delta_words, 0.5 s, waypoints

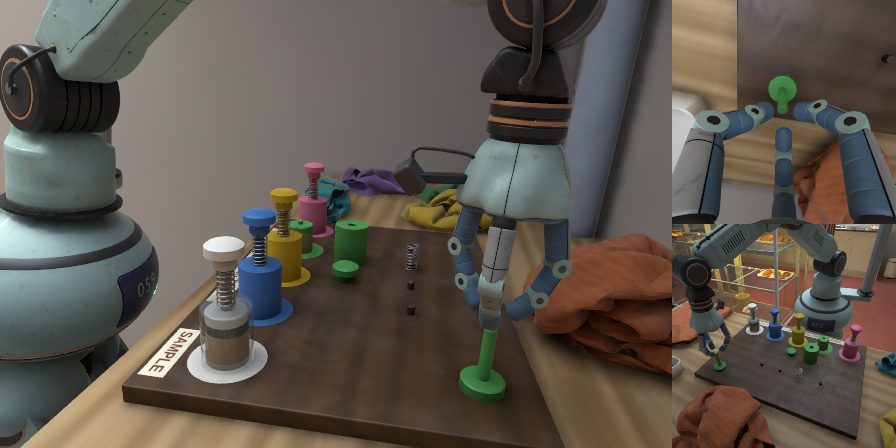R 153 188 364, 0 100 1, 48 -1 88, 22, tips 0 -20 146, 16 10 146, -17 9 146. Base. Camera 297, 1 31 95, 100 -4 0

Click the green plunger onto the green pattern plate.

R down 29 near 2 tipaway 0 open 1t500500500i500500500m500500500
